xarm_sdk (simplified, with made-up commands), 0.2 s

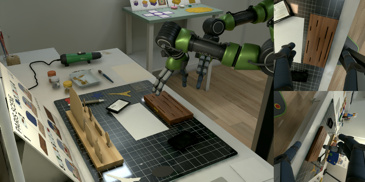R 245 -46 101, 28 79 -55, 6 55 83, 100, tips 0 -59 146, 12 58 147, -12 58 147. L 371 41 102, 14 -7 -99, -80 -59 -7, 126, tips 0 73 146, 12 -72 147, -12 -72 147. Base. Camera 466 1067 634, 3 -88 -47, -100 -4 0
right.set_servo_cartesian([244.8, -45.7, 100.8, 123.3, 6.4, 164.4])
right.set_gripper_position(672)
right.move_thumb(0.0, -58.8, 145.8)
right.move_index(11.5, 58.1, 146.7)
right.move_middle(-11.5, 57.9, 146.9)
left.set_servo_cartesian([370.8, 40.6, 102.1, -175.7, -8.1, -54.3])
left.set_gripper_position(850)
left.move_thumb(0.0, 72.9, 145.7)
left.move_index(11.5, -71.6, 146.6)
left.move_middle(-11.5, -71.8, 147.0)
base.move(0.0, 0.0, 0.0)

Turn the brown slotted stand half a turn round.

right.set_servo_cartesian([244.7, -45.4, 100.9, 123.4, 6.5, 164.4])
right.set_gripper_position(676)
right.move_thumb(0.0, -59.1, 145.8)
right.move_index(11.5, 58.5, 146.5)
right.move_middle(-11.5, 58.3, 146.9)
left.set_servo_cartesian([375.2, 42.1, 84.9, -177.2, -4.8, -57.2])
left.set_gripper_position(847)
left.move_thumb(0.0, 73.6, 145.1)
left.move_index(11.5, -71.8, 146.9)
base.move(0.0, 0.1, 0.0)
